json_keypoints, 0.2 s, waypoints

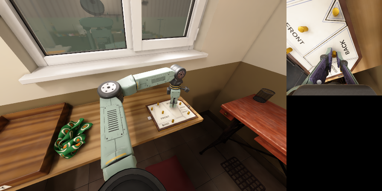R 649 -342 35, -4 -9 -99, 93 -37 0, 13. Base. Head -14 40. Camera 238 -21 517, 74 -19 -64, -25 -97 0
{"arm": {"points": [653.5, -331.0, 154.3, 633.5, -336.2, 34.9, 664.0, -348.2, 34.8]}, "base": [0.0, 0.0, 0.000], "head": [-0.251, 0.700]}

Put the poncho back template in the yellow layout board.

{"arm": {"points": [653.1, -331.6, 154.3, 627.0, -334.3, 34.9, 670.3, -351.3, 34.9]}}
